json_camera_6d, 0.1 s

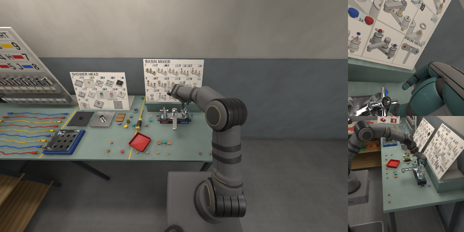R 82 -72 792, -1 63 78, 69 -56 46, 19, tips 13 18 104, 12 61 106, 6 36 62. Base. Head 0 50. Camera 1527, 0 -64 -77
{"arm": {"position": [0.082, -0.072, 0.792], "rotation": [-0.721, -0.545, 0.427, 0.693, -0.556, 0.459], "gripper": 0.019, "thumb": [0.013, 0.018, 0.104], "index": [0.012, 0.061, 0.106], "middle": [0.006, 0.036, 0.062]}, "base": [0.000, 0.000, 0.000], "head": [-0.001, 0.873]}

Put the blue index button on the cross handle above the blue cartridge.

{"arm": {"position": [0.085, -0.086, 0.779], "rotation": [-0.760, -0.502, 0.413, 0.650, -0.588, 0.482], "gripper": 0.019, "thumb": [0.013, 0.018, 0.104], "index": [0.012, 0.061, 0.106], "middle": [0.006, 0.037, 0.061]}, "base": [0.000, 0.000, 0.000], "head": [-0.001, 0.873]}
